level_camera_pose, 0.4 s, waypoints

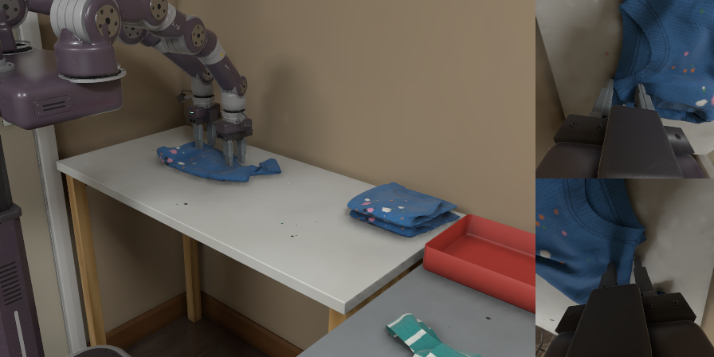R -97 608 1604, 0 100 -1, 80 0 60, 32. L -196 598 1727, -1 100 0, -69 0 -72, 40. Base. Camera 624, 0 38 92, 100 0 0
R476652651500600499580500560032 L451649682499600500431500428040 B500500500

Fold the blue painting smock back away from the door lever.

R476653651500600499580501560032 L451650682500600500431500428040
